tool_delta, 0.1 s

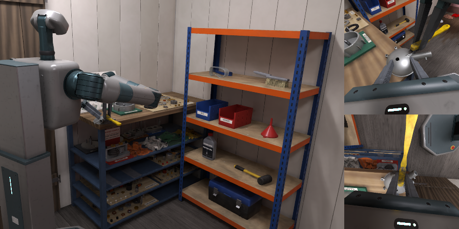R -398 548 1801, -10 98 15, -79 2 -62, 21. L -466 565 1864, 75 65 11, 14 0 -99, 58. Base. Camera 1470, 1 28 96, 100 -4 0

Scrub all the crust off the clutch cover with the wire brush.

R482499504500501500479 L490499507500497498499 B500500500
